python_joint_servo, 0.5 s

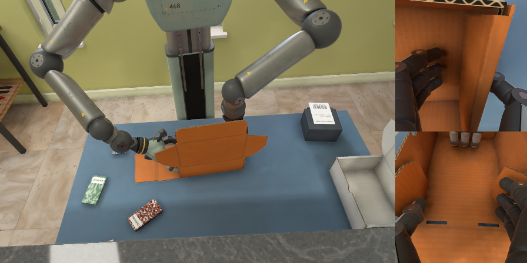R joints 39 54 -75 94 -36 23 110, 436 -105 37, 0 85 -53, 99 6 10, 98, tips 0 -58 146, 23 58 147, 0 57 147, -23 57 147. L joints 81 18 -114 97 -70 -13 78, 443 98 24, 0 10 -100, 3 100 10, 50, tips 0 35 145, 23 -33 147, 0 -33 147, -23 -34 146. Torso joints 808. Base. Camera 1023 -93 858, -64 5 -77, 15 99 -6
right.servo_j([0.685, 0.942, -1.308, 1.637, -0.628, 0.410, 1.926])
right.gripper.move(0.098)
right.move_thumb(0.000, -0.058, 0.146)
right.move_index(0.023, 0.058, 0.147)
right.move_middle(0.000, 0.057, 0.147)
right.move_ring(-0.023, 0.057, 0.147)
left.servo_j([1.416, 0.319, -1.996, 1.701, -1.214, -0.225, 1.362])
left.gripper.move(0.050)
left.move_thumb(0.000, 0.035, 0.145)
left.move_index(0.023, -0.033, 0.147)
left.move_middle(0.000, -0.033, 0.147)
left.move_ring(-0.023, -0.034, 0.146)
torso.move(0.808)
base.move(0.000, 0.000, 0.000)

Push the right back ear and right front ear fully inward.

right.servo_j([0.681, 0.928, -1.302, 1.644, -0.627, 0.391, 1.936])
right.gripper.move(0.101)
right.move_thumb(0.000, -0.058, 0.145)
right.move_index(0.023, 0.061, 0.146)
left.servo_j([1.396, 0.286, -2.013, 1.659, -1.217, -0.230, 1.364])
left.gripper.move(0.058)
left.move_thumb(0.000, 0.034, 0.145)
left.move_index(0.023, -0.043, 0.148)
left.move_middle(0.000, -0.041, 0.149)
left.move_ring(-0.023, -0.046, 0.148)
torso.move(0.807)
